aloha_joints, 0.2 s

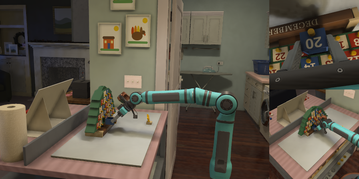R joints 0 -7 104 8 39 -11, 741 19 100, 70 8 -71, -12 99 0, 50. Base. Camera 71 1576 638, 31 -93 -19, -95 -32 2
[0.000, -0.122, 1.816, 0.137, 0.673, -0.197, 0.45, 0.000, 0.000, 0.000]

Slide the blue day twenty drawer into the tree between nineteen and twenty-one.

[0.000, -0.106, 1.800, 0.136, 0.674, -0.197, 0.40, 0.000, 0.000, 0.000]
